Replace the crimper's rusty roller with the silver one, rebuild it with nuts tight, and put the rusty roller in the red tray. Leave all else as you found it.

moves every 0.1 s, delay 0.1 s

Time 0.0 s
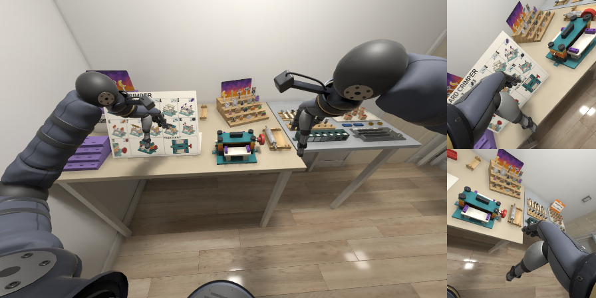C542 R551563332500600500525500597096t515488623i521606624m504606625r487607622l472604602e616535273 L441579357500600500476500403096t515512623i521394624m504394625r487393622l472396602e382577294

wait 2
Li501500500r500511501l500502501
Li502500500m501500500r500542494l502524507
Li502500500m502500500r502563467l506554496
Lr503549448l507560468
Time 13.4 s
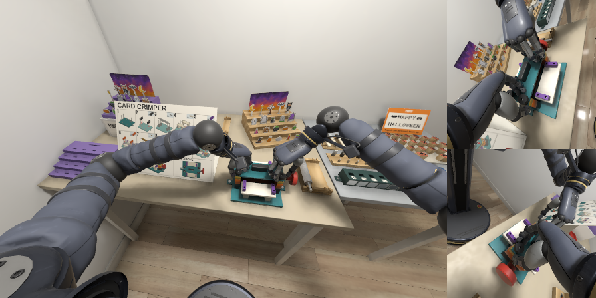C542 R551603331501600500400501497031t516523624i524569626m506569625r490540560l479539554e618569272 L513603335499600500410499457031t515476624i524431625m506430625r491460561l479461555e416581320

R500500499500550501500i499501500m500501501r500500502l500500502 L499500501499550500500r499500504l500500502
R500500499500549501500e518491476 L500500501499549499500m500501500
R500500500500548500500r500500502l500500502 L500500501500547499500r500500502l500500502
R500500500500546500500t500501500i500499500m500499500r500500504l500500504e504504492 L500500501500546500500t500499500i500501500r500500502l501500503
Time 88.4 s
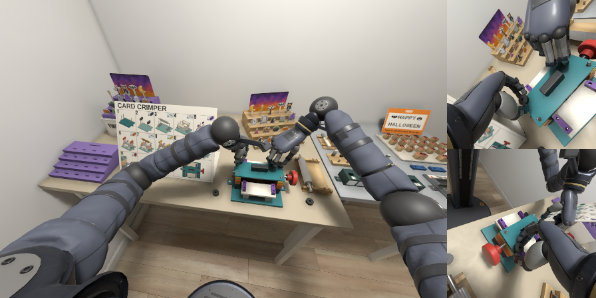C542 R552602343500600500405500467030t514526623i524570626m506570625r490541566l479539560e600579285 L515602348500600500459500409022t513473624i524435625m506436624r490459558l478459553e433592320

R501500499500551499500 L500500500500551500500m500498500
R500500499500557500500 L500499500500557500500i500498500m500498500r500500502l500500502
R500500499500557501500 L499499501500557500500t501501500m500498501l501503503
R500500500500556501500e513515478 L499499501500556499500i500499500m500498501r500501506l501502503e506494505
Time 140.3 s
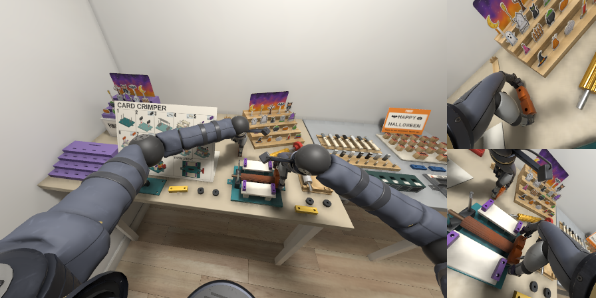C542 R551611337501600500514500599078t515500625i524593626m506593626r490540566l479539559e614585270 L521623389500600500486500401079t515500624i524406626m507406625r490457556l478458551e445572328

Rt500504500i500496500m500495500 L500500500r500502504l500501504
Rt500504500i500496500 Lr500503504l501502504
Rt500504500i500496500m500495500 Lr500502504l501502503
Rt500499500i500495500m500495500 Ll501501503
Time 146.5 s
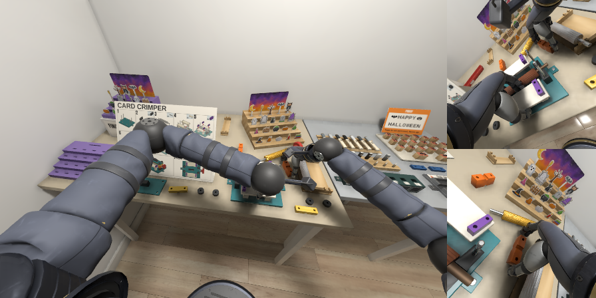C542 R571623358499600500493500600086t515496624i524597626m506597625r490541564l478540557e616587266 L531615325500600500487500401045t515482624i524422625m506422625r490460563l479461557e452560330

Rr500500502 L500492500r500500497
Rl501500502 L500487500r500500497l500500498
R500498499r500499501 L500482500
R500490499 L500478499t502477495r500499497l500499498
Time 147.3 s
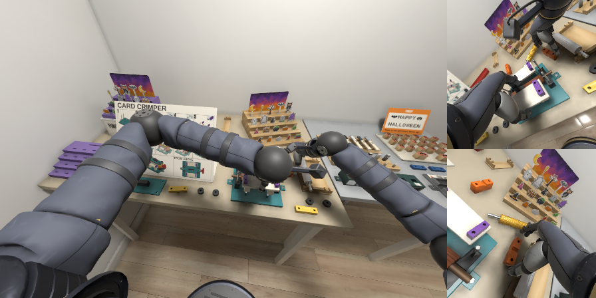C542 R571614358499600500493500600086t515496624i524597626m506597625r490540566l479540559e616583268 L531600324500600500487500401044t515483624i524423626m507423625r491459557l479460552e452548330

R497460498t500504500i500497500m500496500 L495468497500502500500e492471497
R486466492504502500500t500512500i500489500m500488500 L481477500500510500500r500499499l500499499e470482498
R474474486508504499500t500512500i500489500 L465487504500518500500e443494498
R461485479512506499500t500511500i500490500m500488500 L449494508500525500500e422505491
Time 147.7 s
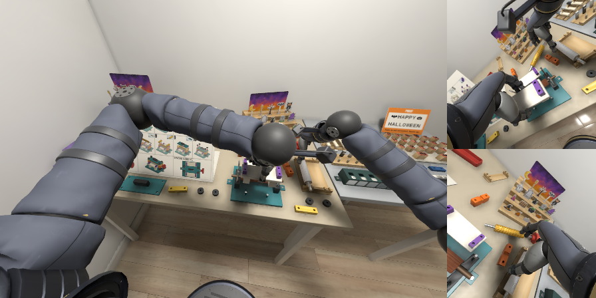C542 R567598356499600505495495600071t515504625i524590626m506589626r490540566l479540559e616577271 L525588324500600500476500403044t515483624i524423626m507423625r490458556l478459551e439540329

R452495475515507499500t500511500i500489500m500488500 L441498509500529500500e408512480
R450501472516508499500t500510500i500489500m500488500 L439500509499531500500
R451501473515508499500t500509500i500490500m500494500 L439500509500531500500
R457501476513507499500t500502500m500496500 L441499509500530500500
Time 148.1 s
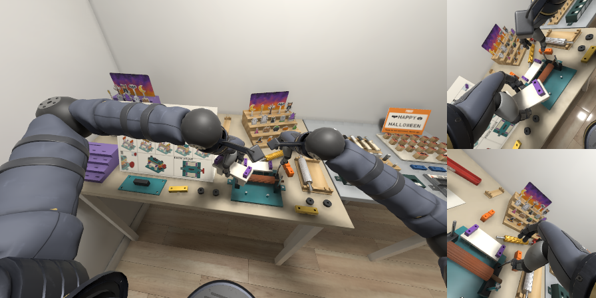C542 R547595346503596527506473596043t515517625i524576626m506575626r490540566l479540559e611584274 L500587327500600500437500422044t515483624i524423626m507423625r490458556l478458551e400546315

R464501480512506499500t500503500 L444500509500528500500
R475505486508504500500t500503499i500497499m500496499 L449506509500526500500
R486511492504502500500t500502500i500500499m500499500 L456513508500524500500
R495509497i500501500 L472518505500516500500
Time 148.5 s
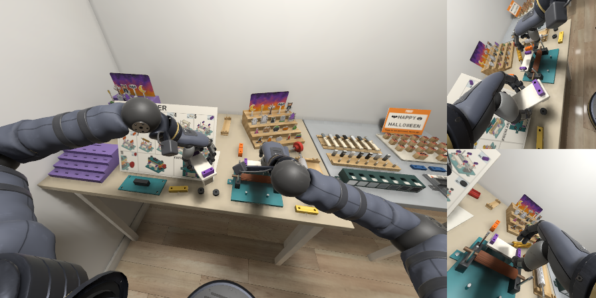C542 R534596339506591541513459590035t515521624i524571625m506571625r490540566l479540559e603590279 L477589331501600500411500454044t515483624i524423626m507423625r490458556l478458551e379553294

R499504499501500500500m500501500 L489520502
Rm500501500 L498514500
hold
hold
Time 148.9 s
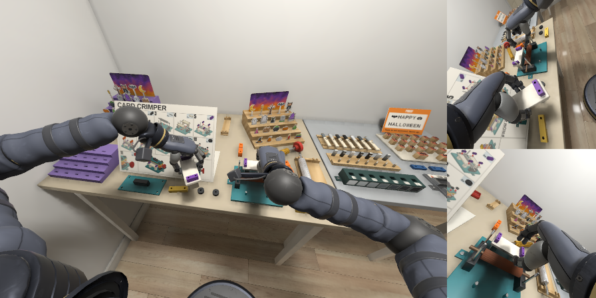C542 R533598338506590542513457590036t515521625i524573625m506572625r490540566l479540559e602590278 L471596332501600499407500462044t515483624i524423626m507423625r490458556l478458551e376554291

L500500500
hold
R501506500
R500513500
R500517499e503505494
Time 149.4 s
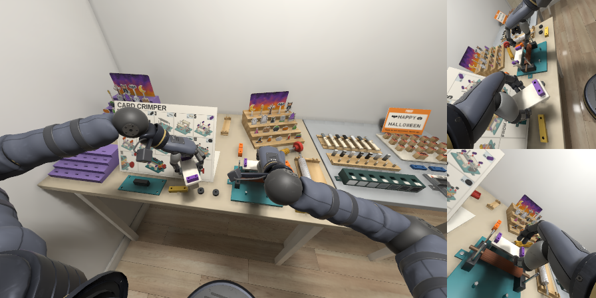C542 R533600338506591542513458590036t515521625i524573625m506572625r490540566l479540559e602592277 L471596332500600500407500462044t515483624i524423626m507423625r490458556l478458551e376554291

R500518499
R500518500
R500519500
R500519500
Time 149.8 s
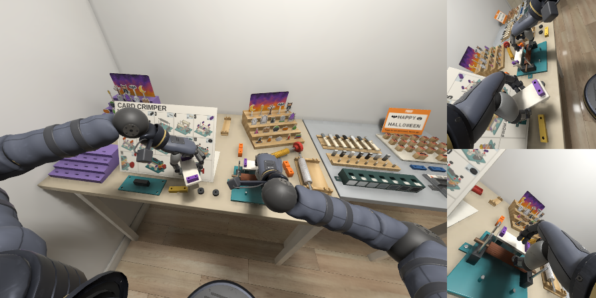C542 R532608338506590542513457590036t515521625i524573625m506572625r490540566l479540559e603595274 L471596332500600500407500462044t515483624i524423626m507423625r490458556l478458551e376555291

R500518500
R500517499
R501516499t500503500i500497500m500497500
R500511500t500506500i500495500m500495500
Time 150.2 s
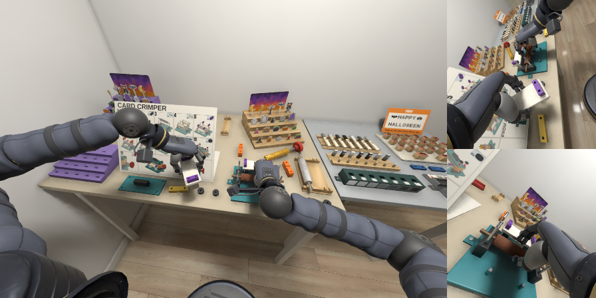C542 R533616338506591542513457590036t515521625i524572625m506572625r490540566l479540559e603599271 L471596332500600500407500462044t515483624i524423626m507423625r490458556l478458551e376555291

Ri500495500m500495500
Rt500505500i500495500m500495500
Rt500505500i500494500m500500499
Rt499502500i500499500m500501500
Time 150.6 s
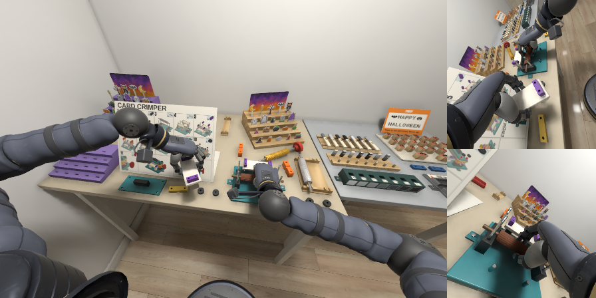C542 R533618338506590542513457590025t515527625i524567626m506567626r490540566l479540559e603599271 L471596332500600500407500462044t515483624i524423626m507423625r490458556l478458551e376555291

R500500499t500509497i499495498m500495498r500500499l500500499
Rt502521492i498489496m499488496r500500497l500500497
Rt503530488i497483495m499484494
R500495500i498484495r500500497l501500497e502494503
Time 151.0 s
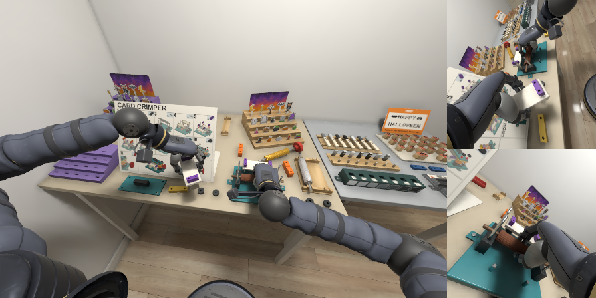C542 R533618338506591542513458590022t515530624i523566625m506566625r490540564l479540557e603599271 L471596332500600500407500462044t515483624i524423626m507423625r490458556l478458551e376555291

R500489500r500500497
R500482499r500500497l500500498
R500477499r500500497l500500498
R500475499
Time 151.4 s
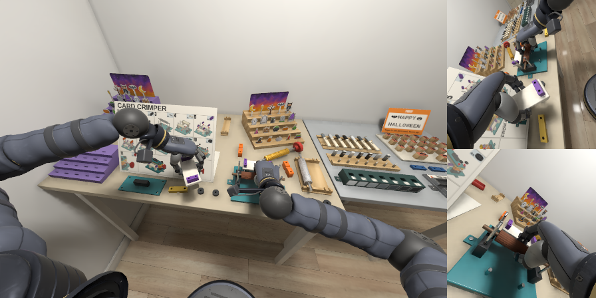C542 R533612338506591542513458590021t515529624i524565625m506566625r491540560l479540554e603596273 L471596332500600500407500462044t515483624i524423626m507423625r490458556l478458551e376555291

R500474500r500501497l500501498
R500474500
R500474500e501487510
R503476500499498499500r499501499l500501498
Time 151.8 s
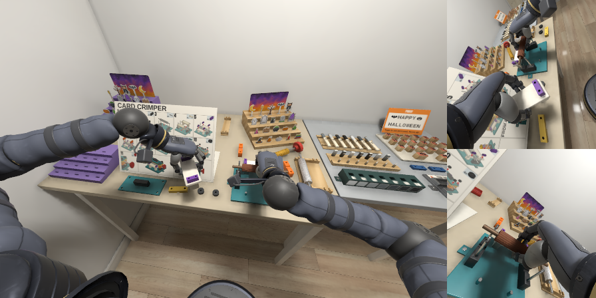C542 R533601338506591542513458590021t515529624i524565625m506566625r491541558l479541552e602592277 L471596332500600499407500462044t515483624i524423626m507423625r490458556l478458551e376555291

R509479501498494499500
R524487504496486498500
R540495507494477495500r500501499 L501499499
R550498508493471494500
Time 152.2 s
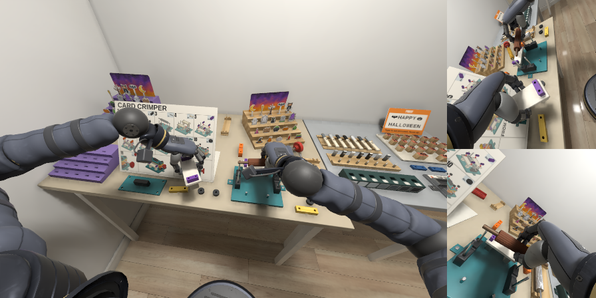C542 R542596340502593537492463593021t515529624i524565625m506566625r490542557l478542551e615584269 L471596332501600499407500462044t515483624i524423626m507423625r490458556l478458551e377555291

R552498508492468495500
R551498509492469495500
R548497510493471496500
R546497510493473496500
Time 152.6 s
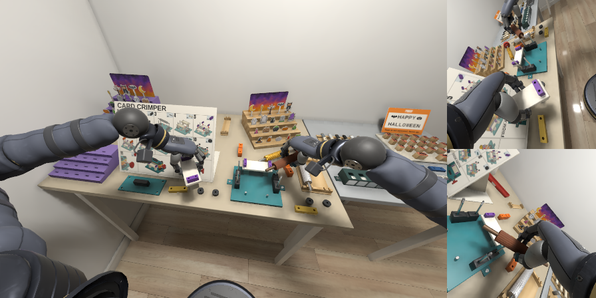C542 R564596344496597524448477582021t515529624i524565625m506566625r490542556l478542551e629572253 L471596332500600500407500462044t515483624i524423626m507423625r490458556l478458551e376555291

R546497510493472495500
R547498509493470495500
R547499509493469495500
R545499509493470495500
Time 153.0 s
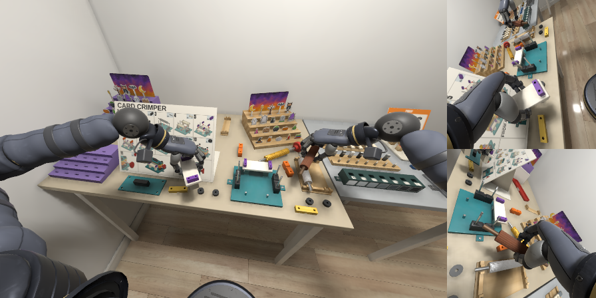C542 R584595347495599511417490554021t515529624i524565625m506566625r490542556l478542551e628569258 L471596332500600500407500462044t515483624i524423626m507423625r490458556l478458551e376555291

R542500508493471495500
R537506507494475495500
R528517505495481496500
R519527502497488497500
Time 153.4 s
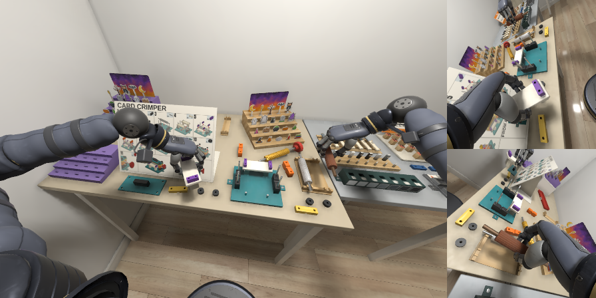C542 R601599350498600501402498521021t515529624i524565625m506566625r490542556l478542551e619565272 L471596332500600500407500462044t515483624i524423626m507423625r490458556l478458551e376554291

R509534501499494497500e493507507
R503535500e497511500
R500528499e499511498
R499518499
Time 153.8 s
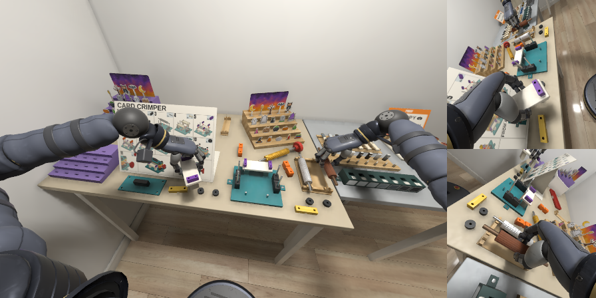C542 R603613351500600500401500516021t515529624i524565625m506566625r490542556l478542551e617569274 L471596332500600500407500462044t515483624i524423626m507423625r490458556l478458551e376554291

R500508499
hold
hold
hold
hold
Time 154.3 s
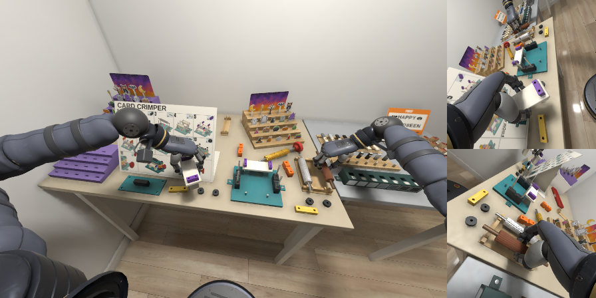C542 R603616351500600500401500516021t515529624i524565625m506566625r490542556l478542551e617570273 L471596332500600500407500462044t515483624i524423626m507423625r490458556l478458551e376554291

hold
R499498500
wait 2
R500498499
hold
R500499499t504528489m500487495r500501499
R499504499t504526490i498486495m500488495
R499510499499500500500t504525491i498487496
R499513500t503524492m499489496
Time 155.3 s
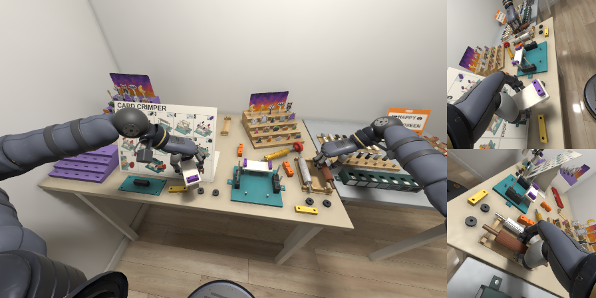C542 R603617350500600500401500516021t516529624i524565625m507566625r490543556l478542551e616571273 L471596332500600500407500462044t515483624i524423626m507423625r490458556l478458551e376554291

R499512500t502523492i498488496
R499509499
R499506499500500501500t502518494i498490497m500492497
R500503499t501507498i499496499m500497499
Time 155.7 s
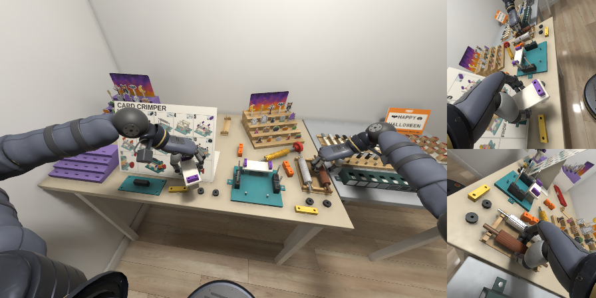C542 R603622350500600499401500516022t516529624i524566625m506566625r490543556l478542551e615573274 L471596332500600500407500462044t515483624i524423626m507423625r490458556l478458551e376554291

R500500500t500499500i500501500m500501500
Rt500498500i501502500m500502500
Rt500497500i500503500m500503500
Rt500497500i500504500m500504500
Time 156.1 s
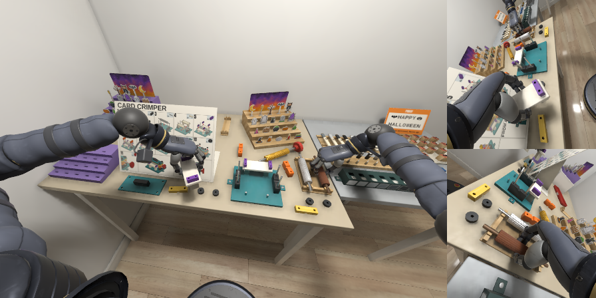C542 R603623350500600499401500516026t516526624i524568625m506568625r490543556l478542551e615573274 L471596332500600500407500462044t515483624i524423626m507423625r490458556l478458551e376555291

Rt500494500i500505500m500505500r500499502l500499501 Li498513498r500499500
Rr500498506l500498505
Rr500499504l500499504
Rr500499507l501499506
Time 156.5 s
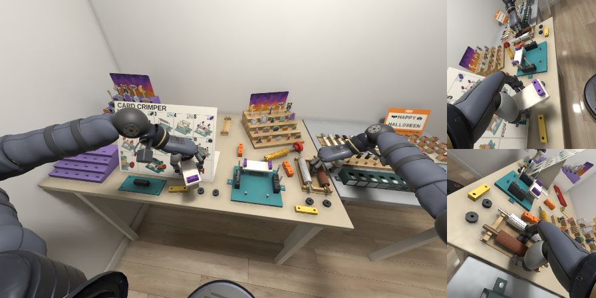C542 R603623350500600499401500516037t516521624i524573625m506573625r490541559l478540554e615573274 L471596332500600500407500462044t515483624i523423626m507423625r490457556l478458551e376555291

Rt499500500
R500493499r500499504l501499504
R499484500r500500502l500500502
R492478501
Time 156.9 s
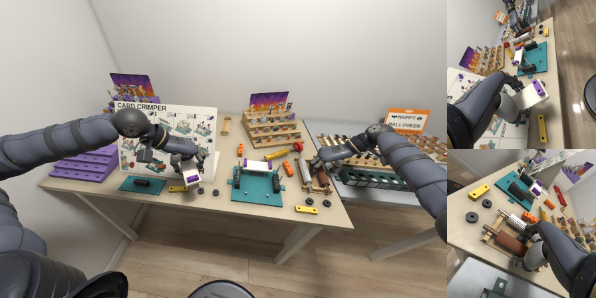C542 R603621350500600499401500516038t515520624i524573625m506573625r490540565l479539559e616572274 L471596332500600500407500462044t515483624i523423626m507423625r490457556l478458551e376554291

R483477503
R474485504t500501500i500499500m500499500
R468494505e497500502
R472499505501500500500e498500502
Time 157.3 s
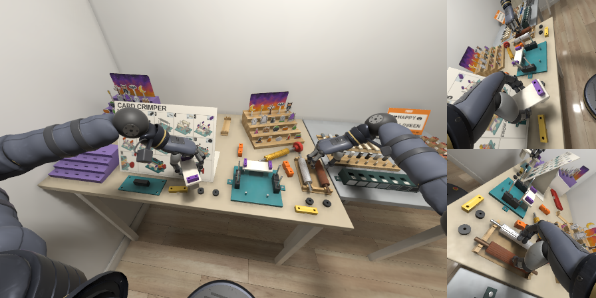C542 R594613352500600499401500516037t515521624i524573625m506573625r490540566l479539560e615571275 L471596332500600500407500462044t515483624i523423626m507423625r490457556l478458551e376554291

R481500504
R491500501
R497500500
hold
